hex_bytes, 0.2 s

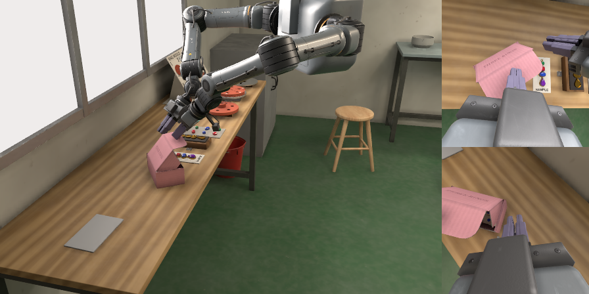R -238 638 1536, -60 71 -37, -66 -17 73, 7. L -168 604 1417, -60 76 23, 37 0 93, 0. Base. Camera 767, 0 42 91, 100 1 0

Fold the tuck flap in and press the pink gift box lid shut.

8F48A48EBA5E6AB4FBF44800800800800800800F2E800800800
